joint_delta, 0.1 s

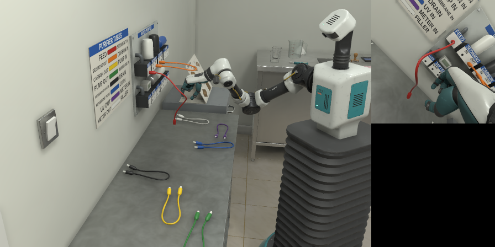R joints 28 46 121 11 -97 32, 493 -473 1061, 20 -31 -93, 84 -44 33, 17, tips 15 24 124, 15 69 125, 6 43 74, -10 40 66, -21 39 60. Torso joints 296. Base. Camera 1261 1073 1668, -40 -82 -40, -90 44 0

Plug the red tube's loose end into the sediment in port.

R430510487455509672501t500500500i500500500m500500500r500500499l500500500 B500500500
